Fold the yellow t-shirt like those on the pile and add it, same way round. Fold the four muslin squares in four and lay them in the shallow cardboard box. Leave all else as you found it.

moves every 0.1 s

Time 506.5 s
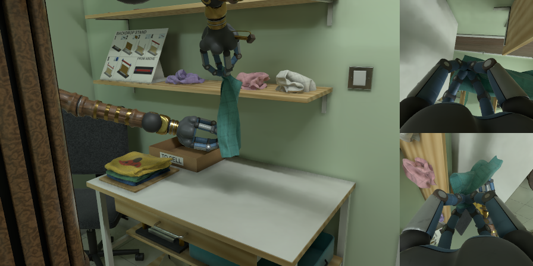C515 R518528553511587548406525477003t500487674i509497673m499510673r488501673e579465440 L517594568596526494523432570001t500512677i509502675m499492675r487498677e351541565

Le502503497
hold
Le502504496
hold
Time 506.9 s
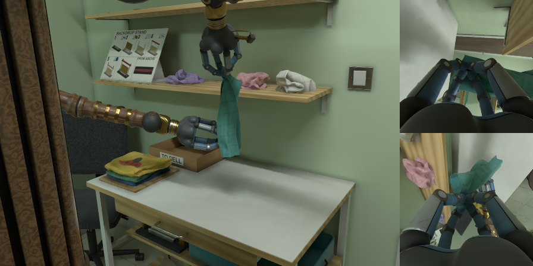C515 R518528553511587548406525477003t500487674i509497673m499510673r488501673e579465440 L517594568596526494523432570001t500512677i509502675m499492675r487498677e351542564

Le501505495
Le501507494
Le501507494
Le501507493
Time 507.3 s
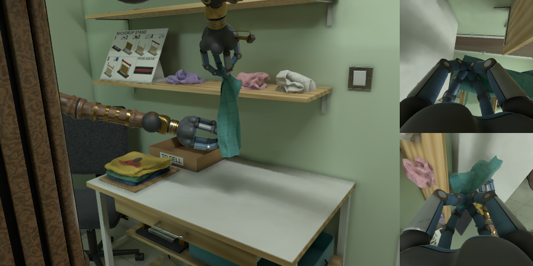C515 R518528553511587548406525477003t500487674i509497673m499510673r488501673e579465440 L517594568596526494523432570001t500512677i509502675m499492675r487498677e350543562

Le501509491
Le501511489
Le501513486
Le501515483
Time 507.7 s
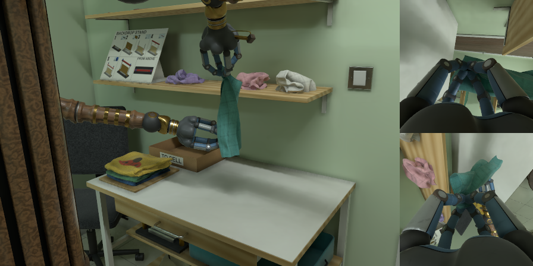C515 R518528553511587548406525477003t500487674i509497673m499510673r488501673e579465440 L517594568596526494523432570001t500512677i509502675m499492675r487498677e350547558

Le501518479
Le502520476
Le503520474
R501499498500499500500 L498497499501500502500e502509488
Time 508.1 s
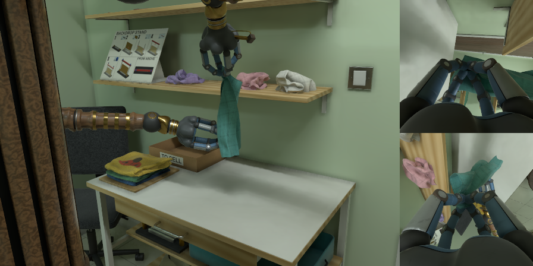C515 R518528553511587549406525476003t500487674i509497673m499510673r488501673e579465440 L517594568596526494523432570001t500512677i509502675m499492675r487498677e350555548

R503500496500498500500 L495495501501500504500e498492511
R505501493500497500500 L491491503501501506500e495481524
R507502491500496500500 L488488503501502509500e494481521
R508502491501496501500 L486485503501502511500
